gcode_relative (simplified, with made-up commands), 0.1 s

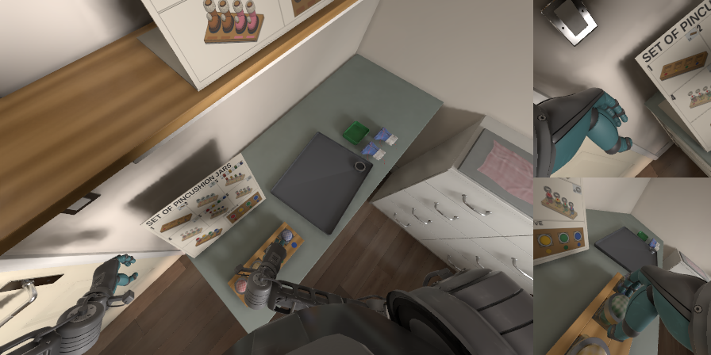R 186 -35 85, 0 -1 -100, 57 -82 1, 65, tips 15 7 124, 24 87 126, 6 87 126, -10 40 66. L 296 429 209, 0 2 -100, -96 -28 -1, 29, tips 15 -25 124, 24 -69 125, 6 -69 126, -10 -40 66. Base. Head -19 69. Camera 213 -18 871, 34 -12 -93, -33 -94 0

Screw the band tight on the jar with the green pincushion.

T1 G91 G1 X0.5 Y0.6 Z0.3 A-0.3 B0.0 C11.7 S65.4
T2 G91 G1 X0.0 Y0.0 Z0.0 A0.0 B0.0 C0.0 S29.4
